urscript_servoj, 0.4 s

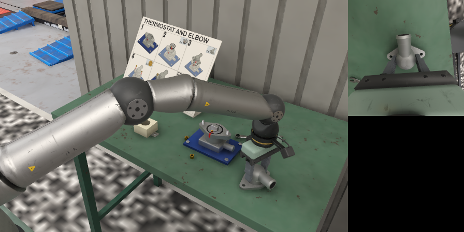R joints 26 64 -11 49 11 69 75, 644 -361 33, 0 0 -100, -94 34 0, 51. Torso joints 527. Base. Camera -43 -569 704, 66 49 -57, 59 -81 0
servoj([0.4622, 1.1103, -0.1915, 0.8466, 0.1835, 1.2011, 1.3044])
rq_move(137)
set_torso([0.527])
set_base([0.000, 0.000, 0.0000])

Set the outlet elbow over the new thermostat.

servoj([0.4604, 1.0752, -0.1875, 0.8245, 0.1727, 1.2580, 1.2675])
rq_move(160)
